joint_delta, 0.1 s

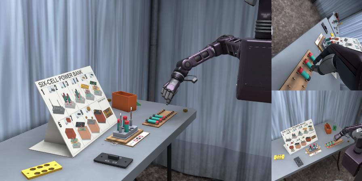R joints 101 69 -123 116 103 -30 -56, 436 -192 98, 29 -3 -96, 11 99 0, 0, tips 13 32 104, 14 48 106, 5 36 62, -9 34 55, -18 33 50. Torso joints 633. Base. Camera 98 1244 505, 32 -92 -23, -94 -34 3

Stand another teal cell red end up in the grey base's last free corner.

R428479496470478558479500i500499499m500500500r500500500l500500500 B500500500
